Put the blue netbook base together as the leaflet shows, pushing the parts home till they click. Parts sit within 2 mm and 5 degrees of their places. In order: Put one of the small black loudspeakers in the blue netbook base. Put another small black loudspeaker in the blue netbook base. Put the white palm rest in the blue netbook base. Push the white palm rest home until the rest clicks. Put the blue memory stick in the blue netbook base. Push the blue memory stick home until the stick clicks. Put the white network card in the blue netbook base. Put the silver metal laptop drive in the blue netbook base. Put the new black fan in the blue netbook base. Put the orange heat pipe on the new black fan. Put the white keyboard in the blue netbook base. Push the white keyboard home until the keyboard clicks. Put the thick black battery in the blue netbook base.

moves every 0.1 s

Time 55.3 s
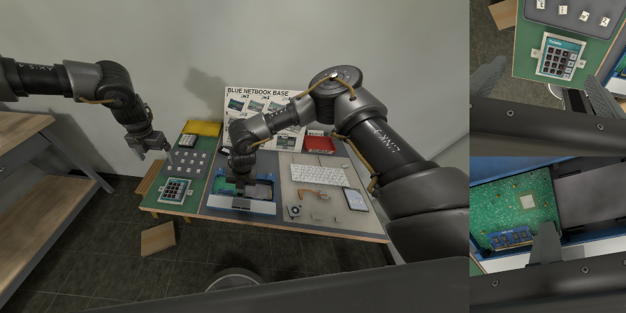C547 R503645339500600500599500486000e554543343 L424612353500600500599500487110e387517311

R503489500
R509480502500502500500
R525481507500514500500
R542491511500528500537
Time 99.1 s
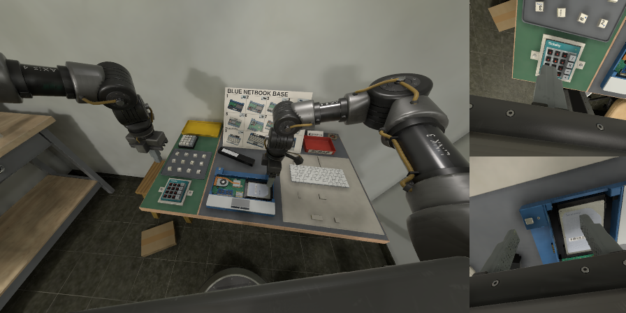C547 R537640354500600500485500401093e590545338 L424613354500600500599500486000e387518312

R565501508
R565501508e549497476
R564500508500500499500e543496476
R564500508e539497475
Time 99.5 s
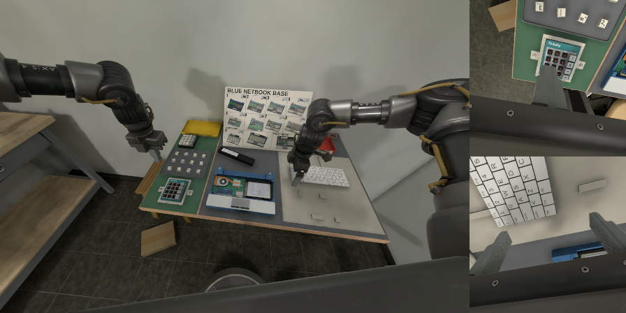C548 R563640357499600500486500401110e610544329 L424613354500600500599500486000e387518312

R563500508e536499475
R559501507e533500475
R550500506e523499481
R537501504
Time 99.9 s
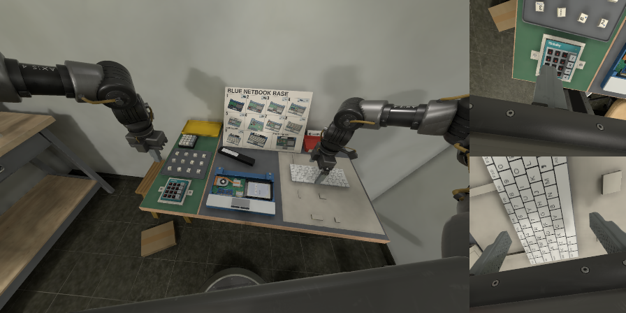C547 R587640360500600500486500401110e623544319 L424613354500600500599500486000e387518312

R521499504
R508500502
hold
hold
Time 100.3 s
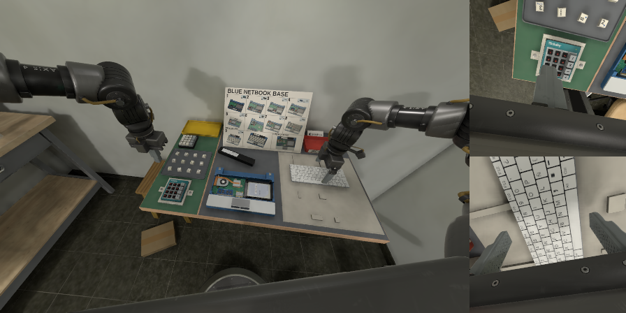C547 R593641361500600500486500401110e625544317 L424613354500600500599500486000e387518312

hold
R500500499500499500500
hold
R500503500
